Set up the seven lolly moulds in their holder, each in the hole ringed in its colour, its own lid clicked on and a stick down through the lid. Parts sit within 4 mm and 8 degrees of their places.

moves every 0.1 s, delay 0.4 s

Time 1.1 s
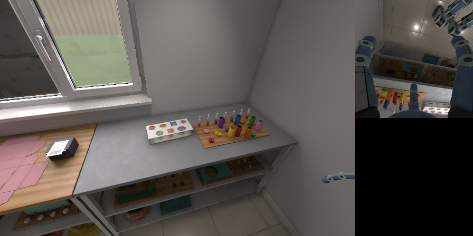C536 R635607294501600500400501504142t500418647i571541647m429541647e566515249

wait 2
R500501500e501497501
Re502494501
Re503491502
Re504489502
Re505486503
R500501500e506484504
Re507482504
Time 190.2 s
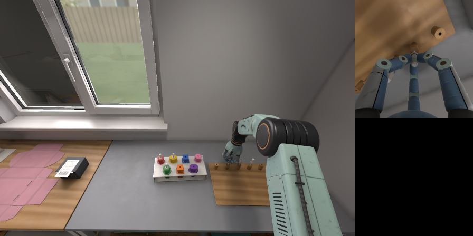C536 R582673384500600500462500592010t500488647i512507647m489506647e568561314

hold
R500499500
R500495500t500507496
R500488500
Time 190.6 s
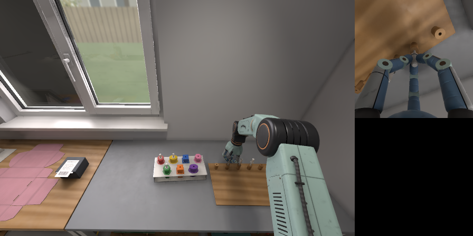C536 R582673383500600500462500592008t500489647i511507647m491505647e568561314

R500477500
R499467500
R494462499
R487460498
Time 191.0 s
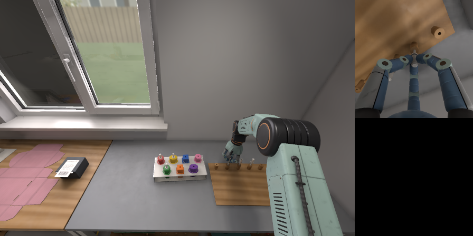C536 R582672383500600500462500592007t500489646i511507646m491505646e568560313

R475463496
R464468494
R456475493
R452482492
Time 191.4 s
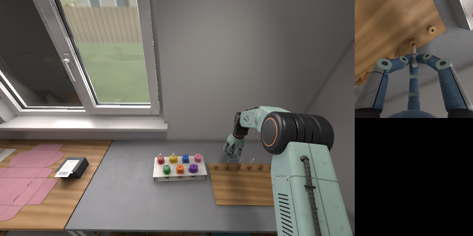C536 R580657383500600501462499592007t500489646i511506646m491505646e567553309

R449488491
R448491491499500501500
R448494491
R449497492
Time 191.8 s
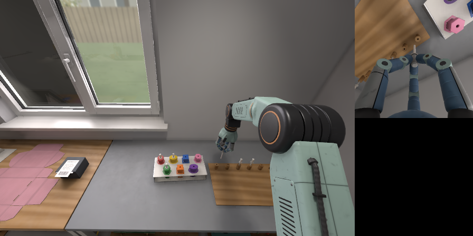C536 R564644380500600501462499592007t500489646i511506646m491505646e560544303

R448500491
R448502491500500501500
R449504492
R450506492t500508496i490493495
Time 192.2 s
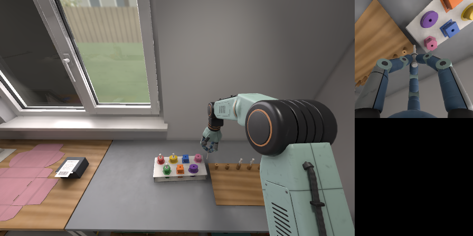C536 R542641376500600500462500592007t500489646i511506646m491505646e550540300

R456509492
R464510493
R476510496
R488509498
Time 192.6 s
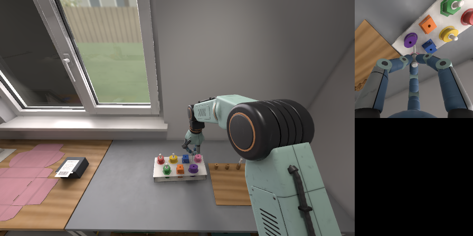C536 R519642373499600500462500592007t500489646i511506646m491505646e540539298

R496505499
hold
R500500500
hold
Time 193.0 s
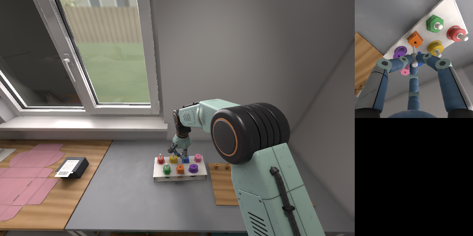C536 R506646370499600500462500592007t500489646i511506647m491505646e533542299

hold
R501502501499500502500
R502504502499500503500
R502506502499500502500
R501507501
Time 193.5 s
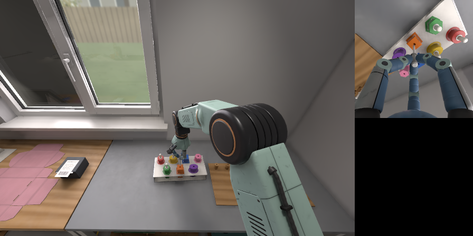C536 R505647370499600500462499592007t500489646i511506647m491505646e532542299

R500508500
R500510500
R500514500
R500518500
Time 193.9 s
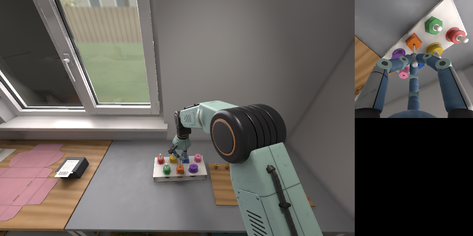C536 R505649371496600499462500593007t500489646i511506647m491505646e533543300

R500521500
R500523500
R500522500
R500520500
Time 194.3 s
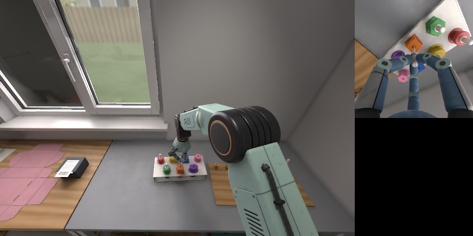C536 R505654371496600499462500592007t500489646i511506647m491505646e532546302

R500514500
R500510500
Ri489494494m510495495
hold
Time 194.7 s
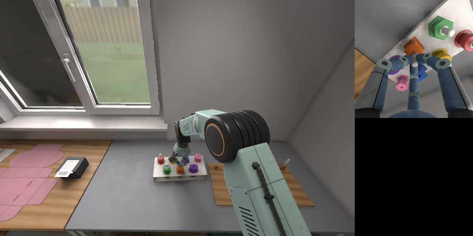C536 R505664371496600499462500592007t500489646i511506647m491505646e531550305

hold
R500501500t500506497i492495495m507496496
Rt500502499i497498499m503499499
R500500500t500499500i501501500m499501500
Rt500497500i503502500m497502500
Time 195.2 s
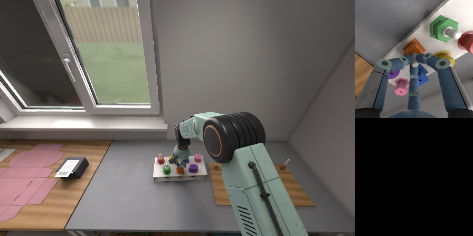C536 R505667371496600499462500592008t500488646i512507647m491506647e531552307

Rt500495500i504502500m496502500
Rt500486500i511507500m487507500
Rt500489500i508505500m489506500
Rm493504500
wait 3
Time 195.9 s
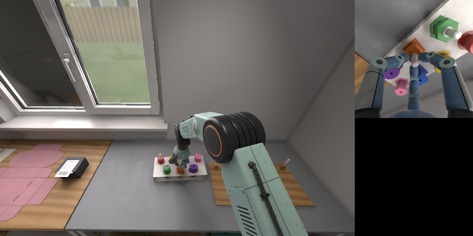C536 R505667371496600499462500592027t500478646i519511647m483510647e531552306

R500498500
R500496500
R501492500
R503487500
R510479501
R519474503
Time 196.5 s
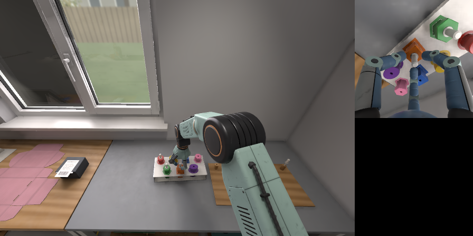C536 R505667371496600499462500592035t500475646i522513647m478513647e531552306

R533475505500500499500
R544480506
R550487506
R553492507500500499500
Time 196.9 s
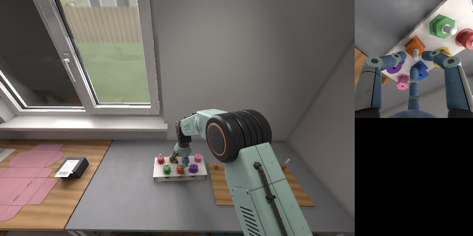C536 R507661371496600499462500592035t500475646i522513647m478513647e533549304

R554497507
R554499507
R553502507500500499500
R553504507
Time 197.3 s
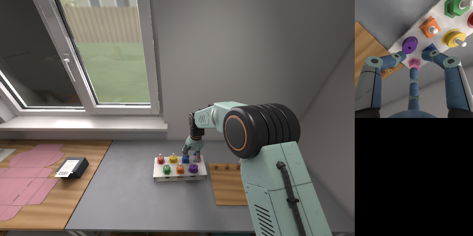C536 R525652373497600499462500592035t500475646i522513647m478513647e541543302

R553506507
R553507507501500499500
R553509506501500498500
R553511507
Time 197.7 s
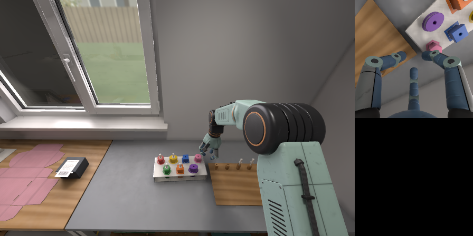C536 R548652376497600499462500592035t500475646i522513647m478513647e552544303

R552512507
R550514506
R545515505501500499500
R537515505
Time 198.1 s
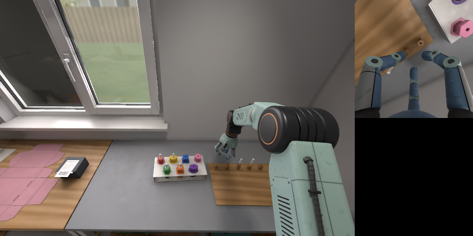C536 R571655379498600499462500592035t500475646i522513647m478513647e563548306

R524513504
R513510502
R505505500
hold
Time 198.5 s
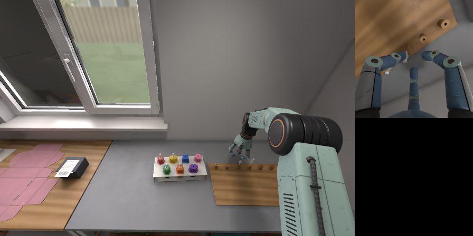C536 R593660382499600500462500592035t500475646i522513647m478513647e573555309

R500500500
hold
R500501500t500504500i495497500m504497500
R500505500
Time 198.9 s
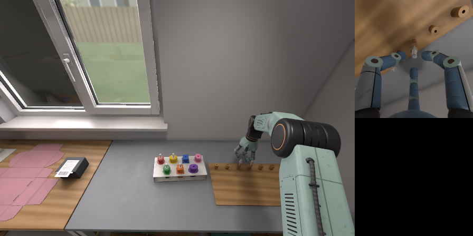C536 R600665383499600500462500592035t500475646i522513647m478513647e577560311

R500510500t500504500i495497500m504497500
R500515500t500504500i495497500m505498500
R500517500t500504500i495497500m505498500
R500514500t500504500i495497500m505498500
R500509500t500504501i495497500m505497500
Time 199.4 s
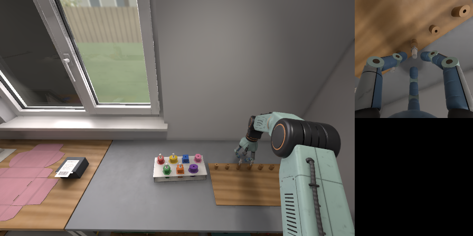C536 R600665383500600500462500592028t500478646i519511647m481511647e577560311

Rt500504501i495497500m505497500
R500501500t500505500i495497500m505497500
Rt500506499i499499499m501499499
Rt500502499i497498498m503498498
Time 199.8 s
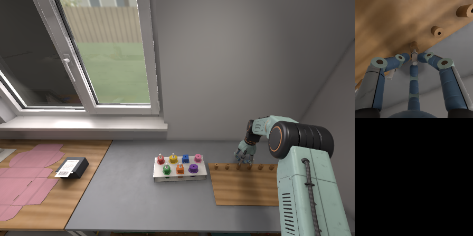C536 R600672383500600500462500592017t500483646i513508647m486508647e578564313

Rt500504498i492496496m507496496
Rt500507496i488493494m511493494
Rt500509495i487493493m512493493
Ri488493493
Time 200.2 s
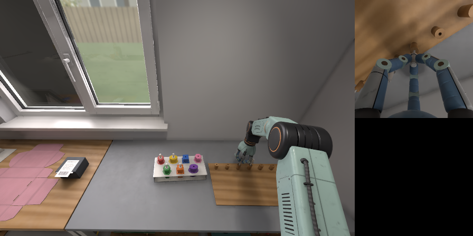C536 R600673383500600500462500592009t500487647i511506648m489507647e578564313

R500499500t500508496
R500494500
R500486500
R500476500
R499468500
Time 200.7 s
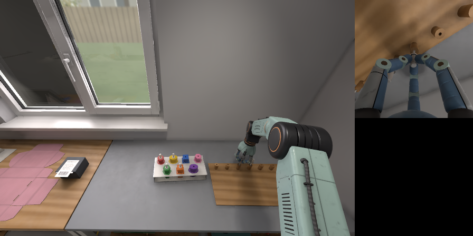C536 R600673383500600500462500592007t500488646i509505647m490506647e578564313

R493466500
R483469501
R468473502
R456476504
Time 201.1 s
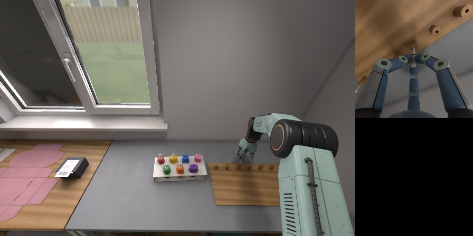C536 R600665383500600500462499592007t500488646i509505647m490506647e577561312

R449480504
R446485504
R445488504
R446491504
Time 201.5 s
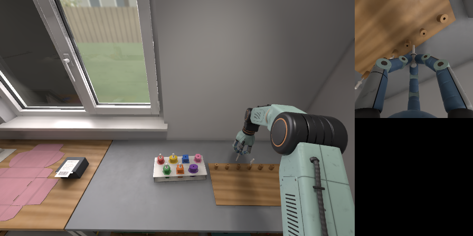C536 R590652384500600501462499592007t500488646i509505647m490506647e572553308

R445493504499500501500
R444494504
R445496504
R445498504
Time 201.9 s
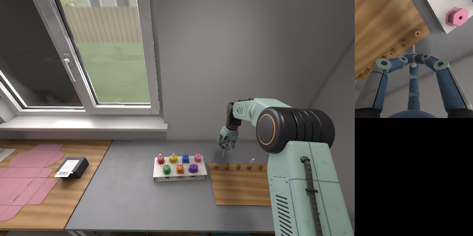C536 R567646385500600501462500592007t500488646i509505647m490506647e561548306

R444500504
R445502504
R450504503
R459506503
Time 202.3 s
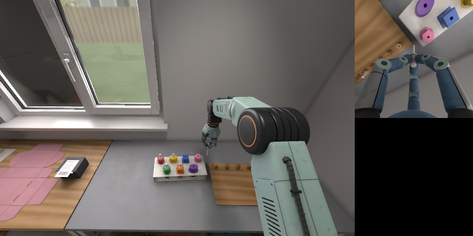C536 R543644387500600500462500592007t500488646i509505647m490506647e550548307

R472507502
R485508501
R494505501
hold
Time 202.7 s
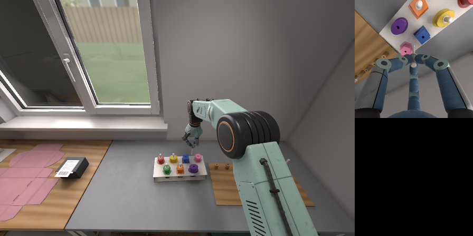C536 R520645388500600500462500592007t500488646i509505647m490506647e539552309

R500500500500500501500
hold
Ri488494493m512494494
hold
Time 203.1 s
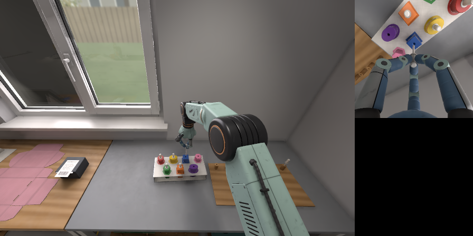C536 R514647389499600500462500592007t500488646i509505647m490506647e535556310

R500502500
R499503500
R499505500
R500506501
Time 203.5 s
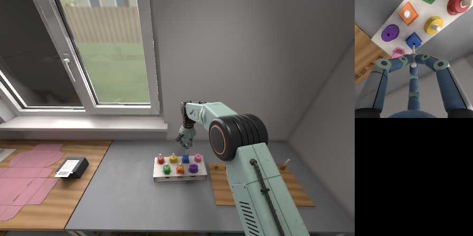C536 R514647389498600500462500592007t500488646i509505647m490506647e535556310

R500508500
R500510500
R500514500
R500518500
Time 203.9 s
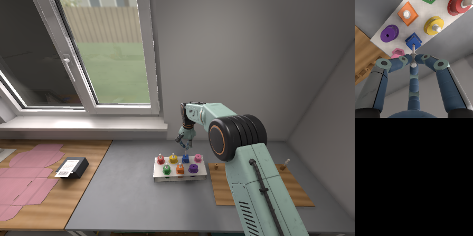C536 R514649389498600500462500592007t500488646i509505647m490506647e535556310

R500521500
R500523500
R500522500
R500519500
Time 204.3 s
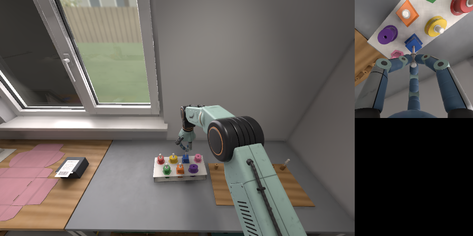C536 R514654389498600500462500592007t500488646i509505647m490506647e535558311

R500515500
R500510500
R500504500
R500501500
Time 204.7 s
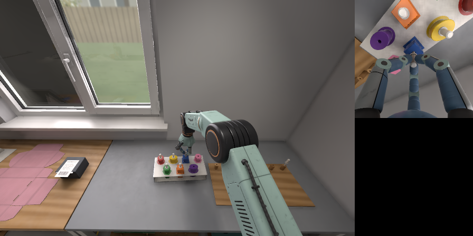C536 R514663389498600500462500592007t500488646i509505647m490506647e534563314

hold
hold
Rt500504498i493497497m506497497
Rt500501500i499500500m501500500
R500500500t500498500i502501500m498501500
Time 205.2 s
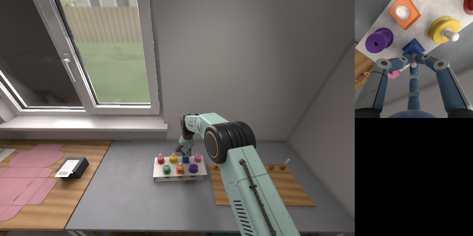C536 R514667389498600500462500592008t500487647i510506647m490506647e534565315

Rt500496500i503502500m496502500
Rt500489499i510506499m491505499
Rt500488500i512507499m488506499
Rt500492500i509505500m492505500
Rm496502500
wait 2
R500499500
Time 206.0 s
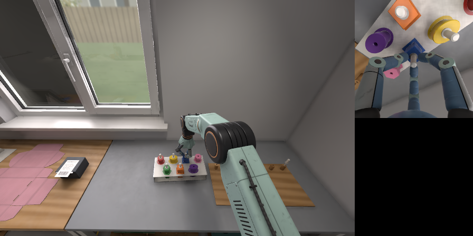C536 R514667389498600500462500592027t500477646i518510647m482511646e534565315

R500498500
R500494500
R501490500
R506484500
R514478499
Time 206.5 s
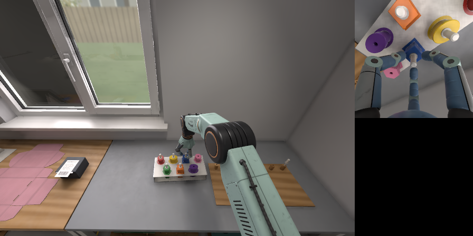C536 R514667389498600500462500592035t500474646i522513647m478513646e534565315

R526475498
R539477498
R547482497
R551488497500500499500
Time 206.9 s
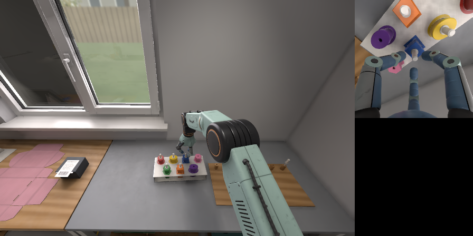C536 R516661389498600500462500592035t500474646i522513647m478513646e535562314

R552494497
R553497496
R552499497
R552501497
